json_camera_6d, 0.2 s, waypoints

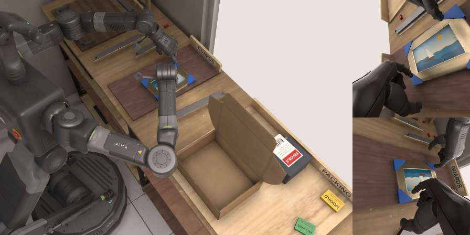R -50 -84 1367, -1 71 70, 0 -70 71, 41, tips 15 13 124, 16 95 125, 6 43 74, -10 40 66, -21 39 60. L -41 -270 1493, -1 21 98, -85 -51 10, 38, tips 15 -13 124, 20 -89 126, 6 -43 75, -10 -40 66, -22 -39 59. Base. Camera 1158, 0 -55 -83
{"right": {"position": [-0.050, -0.084, 1.367], "rotation": [-1.000, -0.007, -0.003, 0.003, -0.702, 0.712], "gripper": 0.041, "thumb": [0.015, 0.013, 0.124], "index": [0.016, 0.095, 0.125], "middle": [0.006, 0.043, 0.074], "ring": [-0.010, 0.040, 0.066], "little": [-0.021, 0.039, 0.060]}, "left": {"position": [-0.041, -0.270, 1.493], "rotation": [-0.521, 0.834, -0.180, -0.853, -0.511, 0.104], "gripper": 0.038, "thumb": [0.015, -0.013, 0.124], "index": [0.020, -0.089, 0.126], "middle": [0.006, -0.043, 0.075], "ring": [-0.010, -0.040, 0.066], "little": [-0.022, -0.039, 0.059]}, "base": [0.000, 0.000, 0.000]}

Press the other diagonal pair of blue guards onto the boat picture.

{"right": {"position": [-0.018, -0.113, 1.374], "rotation": [-1.000, -0.004, -0.002, 0.002, -0.696, 0.718], "gripper": 0.036, "thumb": [0.015, 0.013, 0.124], "index": [0.015, 0.083, 0.125], "middle": [0.006, 0.043, 0.074], "ring": [-0.010, 0.040, 0.066], "little": [-0.021, 0.039, 0.059]}, "left": {"position": [-0.079, -0.251, 1.467], "rotation": [-0.483, 0.829, -0.282, -0.873, -0.482, 0.080], "gripper": 0.036, "thumb": [0.015, -0.013, 0.124], "index": [0.016, -0.082, 0.126], "middle": [0.006, -0.043, 0.074], "ring": [-0.010, -0.040, 0.066], "little": [-0.021, -0.039, 0.059]}, "base": [0.000, 0.000, 0.000]}
